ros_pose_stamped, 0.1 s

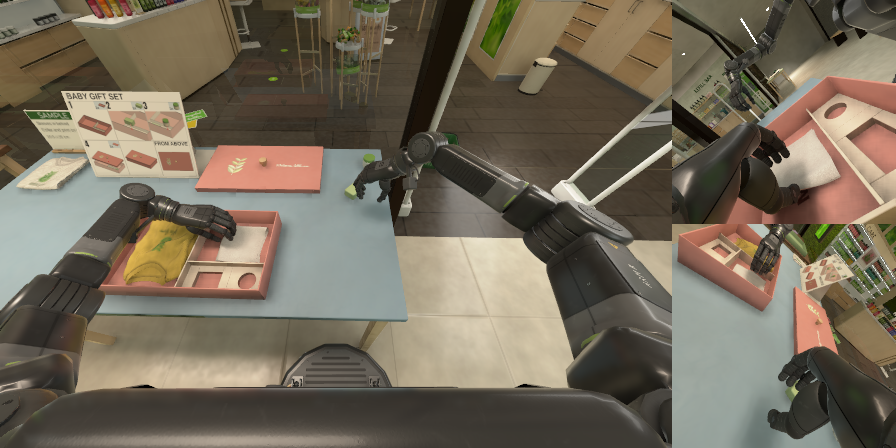R 555 -107 115, 6 0 -100, 32 95 2, 41, tips 14 19 125, 21 75 126, 4 75 126, -12 76 122, -28 77 109. L 450 341 48, 0 -39 -92, 6 92 -39, 38, tips 15 -21 124, 21 -73 125, 4 -74 125, -13 -74 122, -28 -75 109. Base. Head 0 52. Camera 75 1 615, 60 0 -80, 0 -100 0
right_pose: {position: {x: 0.5547, y: -0.1069, z: 0.1152}, orientation: {x: 0.162, y: 0.986, z: 0.006, w: 0.028}}
right_gripper: {position: 0.0408}
right_thumb: {thumb_x: 0.0144, thumb_y: 0.0190, thumb_z: 0.1245}
right_index: {index_x: 0.0210, index_y: 0.0749, index_z: 0.1260}
right_middle: {middle_x: 0.0043, middle_y: 0.0747, middle_z: 0.1255}
right_ring: {ring_x: -0.0123, ring_y: 0.0755, ring_z: 0.1215}
right_little: {little_x: -0.0278, little_y: 0.0772, little_z: 0.1094}
left_pose: {position: {x: 0.4496, y: 0.3408, z: 0.0480}, orientation: {x: 0.028, y: 0.980, z: -0.197, w: 0.004}}
left_gripper: {position: 0.0377}
left_thumb: {thumb_x: 0.0149, thumb_y: -0.0206, thumb_z: 0.1244}
left_index: {index_x: 0.0210, index_y: -0.0731, index_z: 0.1251}
left_middle: {middle_x: 0.0037, middle_y: -0.0735, middle_z: 0.1251}
left_ring: {ring_x: -0.0127, ring_y: -0.0739, ring_z: 0.1216}
left_little: {little_x: -0.0276, little_y: -0.0754, little_z: 0.1088}
base: {forward: 0.0000, left: 0.0000, turn_left: 0.000}
head: {pan: -0.002, tilt: 0.909}

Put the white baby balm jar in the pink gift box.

right_pose: {position: {x: 0.5546, y: -0.1070, z: 0.1153}, orientation: {x: 0.162, y: 0.986, z: 0.006, w: 0.028}}
right_thumb: {thumb_x: 0.0146, thumb_y: 0.0189, thumb_z: 0.1245}
right_index: {index_x: 0.0210, index_y: 0.0749, index_z: 0.1259}
right_middle: {middle_x: 0.0044, middle_y: 0.0748, middle_z: 0.1255}
right_ring: {ring_x: -0.0123, ring_y: 0.0748, ring_z: 0.1215}
right_little: {little_x: -0.0277, little_y: 0.0774, little_z: 0.1094}
left_pose: {position: {x: 0.4493, y: 0.3449, z: 0.0612}, orientation: {x: 0.029, y: 0.984, z: -0.176, w: 0.008}}
left_gripper: {position: 0.0378}
left_thumb: {thumb_x: 0.0148, thumb_y: -0.0208, thumb_z: 0.1244}
left_index: {index_x: 0.0211, index_y: -0.0732, index_z: 0.1250}
left_middle: {middle_x: 0.0037, middle_y: -0.0735, middle_z: 0.1248}
left_ring: {ring_x: -0.0120, ring_y: -0.0735, ring_z: 0.1214}
left_little: {little_x: -0.0275, little_y: -0.0754, little_z: 0.1088}
